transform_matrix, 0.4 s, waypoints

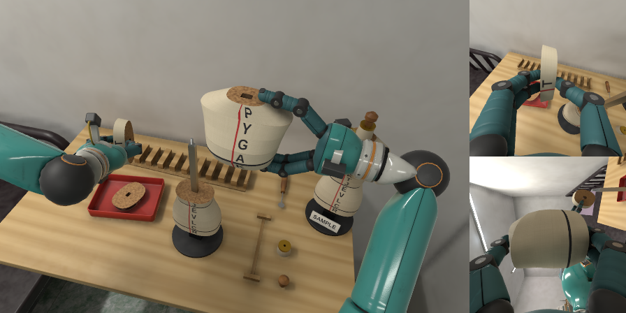R 504 -275 510, 4 100 1, 3 1 -100, 105, tips 0 -66 145, 12 56 146, -12 56 146. L 532 33 356, 83 27 -50, 33 -95 3, 16, tips 0 17 145, 12 -16 146, -12 -16 146. Base. Camera 116 -339 834, 69 19 -70, 31 -95 5
right matrix: 0.999 0.027 0.040 0.504 -0.040 0.012 0.999 -0.275 0.027 -1.000 0.013 0.510; gripper: 0.105; thumb: 0.000 -0.066 0.145; index: 0.012 0.056 0.146; middle: -0.012 0.056 0.146
left matrix: 0.460 0.326 0.826 0.532 0.187 -0.945 0.269 0.033 0.868 0.030 -0.496 0.356; gripper: 0.016; thumb: 0.000 0.017 0.145; index: 0.012 -0.016 0.146; middle: -0.012 -0.016 0.146
base: 0.000 0.000 0.000

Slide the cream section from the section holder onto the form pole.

right matrix: 0.999 0.026 0.040 0.505 -0.041 0.013 0.999 -0.275 0.025 -1.000 0.014 0.510; gripper: 0.090; thumb: 0.000 -0.051 0.147; index: 0.012 0.042 0.148; middle: -0.012 0.041 0.147
left matrix: 0.363 0.011 0.932 0.525 -0.601 -0.761 0.243 -0.037 0.712 -0.648 -0.269 0.395; gripper: 0.001; thumb: 0.000 -0.009 0.133; index: 0.012 0.008 0.134; middle: -0.012 0.007 0.134
